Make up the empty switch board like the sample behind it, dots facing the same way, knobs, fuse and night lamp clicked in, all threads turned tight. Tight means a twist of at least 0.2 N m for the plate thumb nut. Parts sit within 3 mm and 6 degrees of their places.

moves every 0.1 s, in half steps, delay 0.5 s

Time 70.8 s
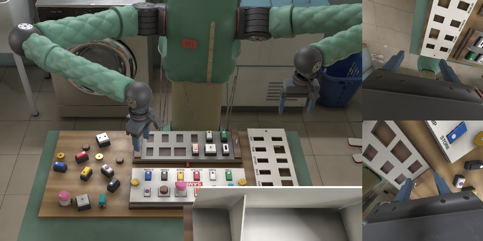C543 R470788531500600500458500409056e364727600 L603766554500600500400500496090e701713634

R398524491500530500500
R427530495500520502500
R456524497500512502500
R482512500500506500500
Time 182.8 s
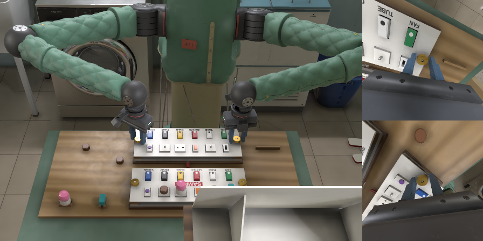C543 R466795542501600501411501546034e358733607 L555795545500600500596500528034e672723589

R502496502500388500500 L502496502500388500500
R502496502500388500500 L500496502500390500500e487482495
R500498502500388500500 L502500502500392500500
R500498502500386500500e504512493 L502498500500388500500e486480497
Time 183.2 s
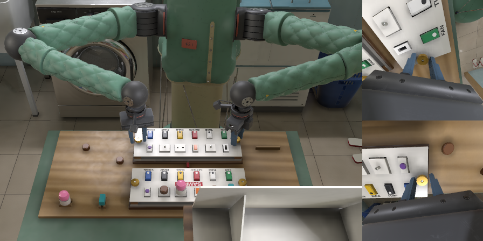C543 R466795542500600501405500468034e358735606 L555795545500600499548500588034e671719589

R500498502500386500500 L500498502500388500500
R502496500500390500500e504510493 L500496502498392500500e486480497
R502496500500390500500 L502496502498392500500
R502496502500386500500e504510493 L502496502500388500500e488478500
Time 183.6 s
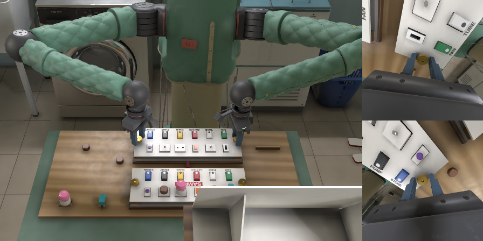C543 R466795542499600501457500410034e358737605 L555795545501600500471500596034e670715590

R500498502500388500500 L502498502500388500500
R500496502500390500500 L500498502500390500500e484478497
R502498502500390500500 L500498502500392500500
R502498502500386500500e504510493 L500496502498390500500e484476499
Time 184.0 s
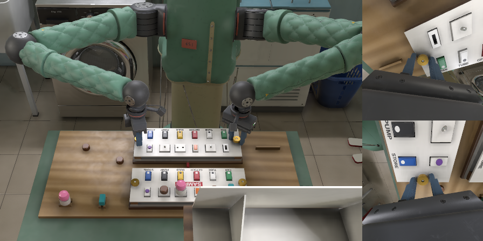C543 R466795542499600500535501406034e357739605 L555795545501600500412501547034e668710591

R502498500500386500500 L502498502498388500500e482474500
R502496500500390500500 L502496502498390502500
R502496502500398500500 L502496502500400500500e482478498
R502496502500416500488 L500496502500418500488
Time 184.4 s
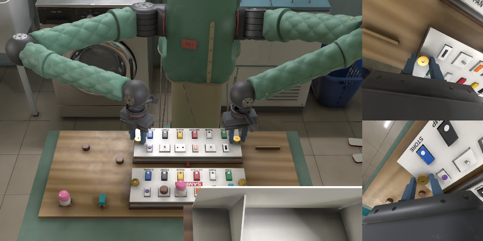C543 R466795542499600499588500452034e357741605 L555795545501600501402501479034e666705592

R500498502500458500500 L500498502500458500500
R500498502500508500500e505496495 L502498502500506500500
R502496502500558502500 L502498502500556500500e502520488
R500496500500592502500 L502498500500592500500
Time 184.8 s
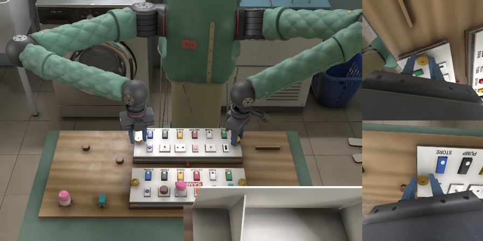C543 R466795542500600499595500530034e357743605 L555795545501600500446501416034e664699593

R500496500500608500500 L502498502500610500500e509536484
R500496500500610500500 L502498502500610500500
R500496502500612500500 L502498502500610500500e505534485
R500496502500612502500 L502498502502610500500
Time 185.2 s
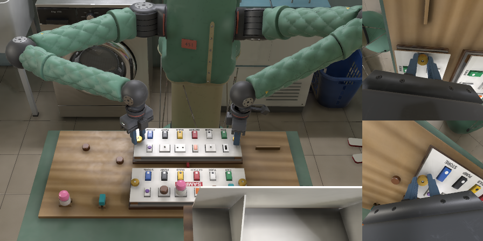C543 R466795542501600499575500566025e357743605 L554795545500600501485501401024e663697594

R500496502500614502500e507492493 L502498502502612500500e505530487
R498496502500612500500 L504498503500608500500
R498496502498610500500 L504498503500608500500e502528488
R498496502500612502500e507490493 L504498503500610500500
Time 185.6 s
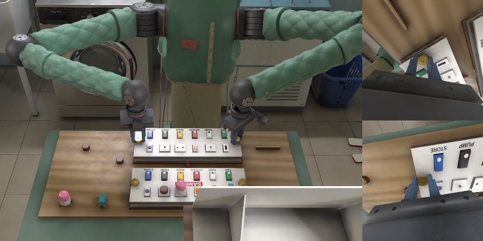C543 R466795542500600499600500502025e357742605 L554795545501600500424500435024e665702592

R500496502500612502500 L504496503500612500500
R500496502500610502500 L504496501500610500500e500528488
R502496502500610500500 L504496501500610498500
R502496502500612500500e506494493 L502496500500610498500e498524487
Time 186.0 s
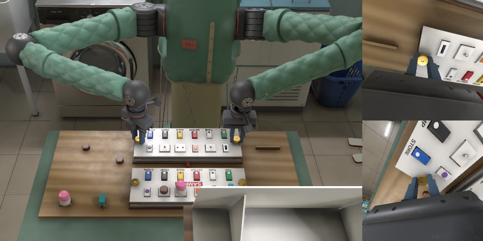C543 R466795542499600500572500430025e357740605 L554795545500600500400500508024e667708591

R502496502500610500500 L502496500500608500500
R502496502500608502500e505492495 L502496500500608500500e502522490
R502496502500608500500 L504496501500610500500
R502496502500610500500e505490495 L504496501500610500500e500520492
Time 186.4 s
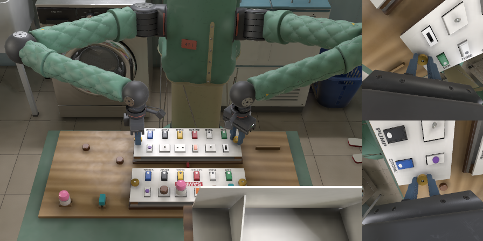C543 R466795542499600500500500400024e357738605 L554795545500600500436500577024e669713590

R500496502500612500500 L502496502500610500500
R500496500500610502500 L502496502500610500500e498518491
R500496500500610502500 L502496502500610500500
R500496500500610500500e507490495 L502496500500610500500e500522492
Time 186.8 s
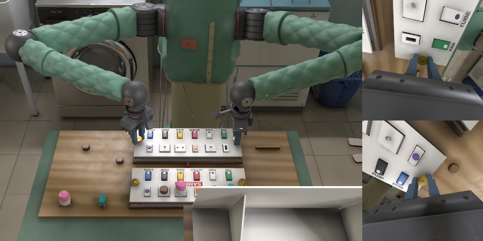C543 R466795542500600501436501423024e358736606 L554795545500600500499500600024e670718589

R500496500500610500500 L502496500500610500500
R500496502500612502500 L502496502498612500500e500520492
R500496502500610502500 L502496502500610500500
R500496502500610500500 L502496502500612500500e496518491
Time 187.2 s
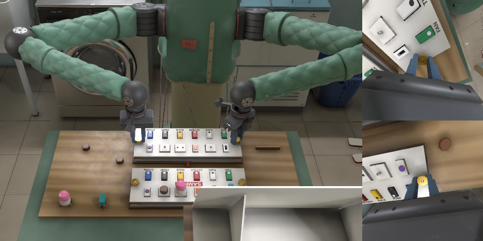C543 R466795542501600501400501501024e358734606 L554795545500600500577500564024e671721589

R498496502500612500500e507490495 L502496502500612500500
R498496502500604502500 L502496502500602500500
R498496502500568502500 L502496502500566500500
L502496502500526500500
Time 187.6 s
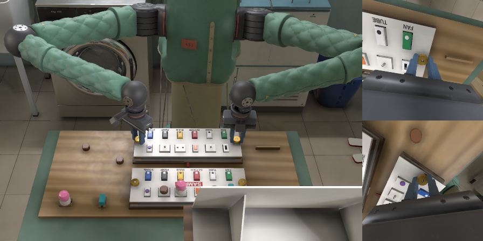C543 R466795542501600501430500572024e358732607 L554795545500600500599500490024e672725588

hold
hold
R500498502500500500500
hold
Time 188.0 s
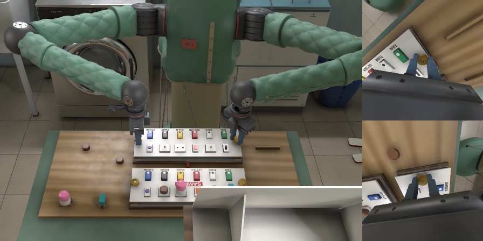C543 R467795542501600500492500600024e358729607 L554795545500600500570500429024e673728587

hold
hold
R500498502500500500500
hold
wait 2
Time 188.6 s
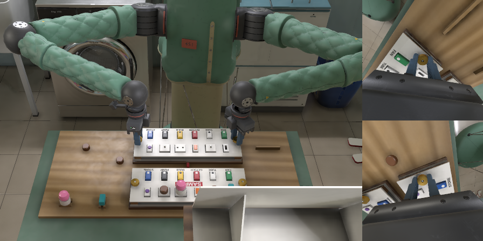C543 R467796542502600499513500599024e358729607 L554795545500600500554500416024e673729587

R500498502500498500510 L502496502500498500510
R500496502500488502500 L502496502500488500500
R500494502500472502500 L502496502500472500500
R500494502500438500500 L502496502500438500500
R500496502500406500500e504514491 L502498502500406500500e493490496
R500498502500392500500 L500498502500392500500
R501498504500388500500 L500496502500388500500e491486496
R499498504500388500500e506514489 L500498502500388500500
